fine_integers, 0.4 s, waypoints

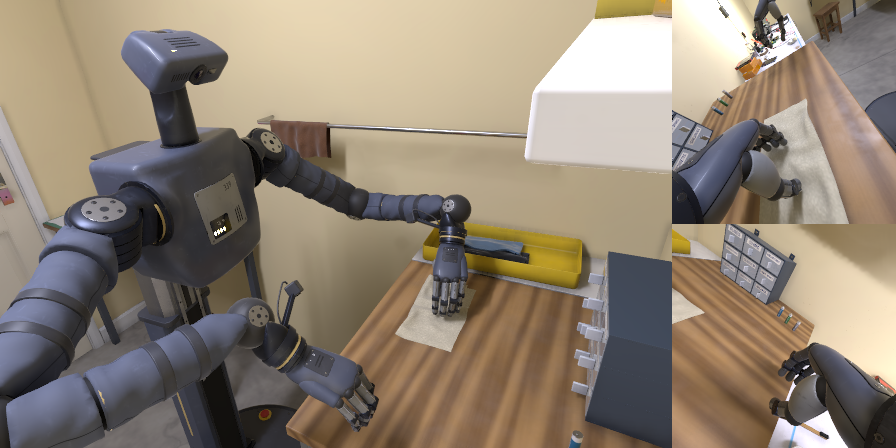R 463 -178 216, 12 17 -98, 99 4 13, 34, tips 15 23 124, 21 71 125, 4 71 125, -12 72 121, -28 74 109. L 531 213 160, -7 -3 -100, -16 99 -2, 58, tips 16 -15 126, 21 -86 126, 4 -92 125, -13 -92 122, -27 -93 108. Base. Camera 669 -590 768, -40 81 -44, 91 41 -8
46268,-17828,21558,-21358,-22492,-3226,3362,1533,2267,12432,2137,7111,12530,395,7149,12537,-1229,7187,12147,-2757,7371,10939,53149,21255,16031,2375,-30586,357,5824,1591,-1549,12580,2053,-8589,12648,400,-9157,12509,-1286,-9208,12160,-2748,-9302,10777,0,0,0

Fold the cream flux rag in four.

46263,-17838,21559,-21359,-22493,-3229,3382,1457,2364,12436,2133,7088,12527,399,7112,12533,-1225,7153,12143,-2781,7363,10939,53407,22635,16925,2282,-30642,349,6939,1456,-382,12422,2075,-8996,12527,402,-9035,12513,-1185,-9039,12163,-2745,-9215,10908,2,2,2
